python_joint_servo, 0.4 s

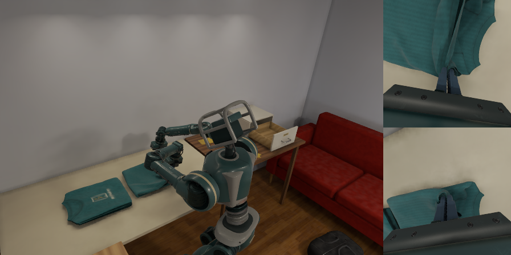R joints 92 16 -111 46 -79 64 51, 666 -171 882, 22 4 -98, -36 -93 -12, 3. L joints 93 -5 -106 76 -96 75 63, 471 -94 879, 22 3 -98, -34 -93 -10, 4. Torso joints 372. Base. Camera -430 990 1944, 50 -73 -46, -81 -59 5
right.servo_j([1.601, 0.286, -1.936, 0.808, -1.372, 1.124, 0.887])
right.gripper.move(0.003)
left.servo_j([1.619, -0.088, -1.846, 1.334, -1.683, 1.310, 1.099])
left.gripper.move(0.004)
torso.move(0.372)
base.move(0.000, 0.000, 0.000)

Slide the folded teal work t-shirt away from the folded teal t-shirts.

right.servo_j([1.561, 0.332, -1.949, 0.844, -1.393, 1.072, 0.883])
right.gripper.move(0.000)
left.servo_j([1.564, -0.153, -1.874, 1.270, -1.713, 1.278, 1.118])
left.gripper.move(0.007)
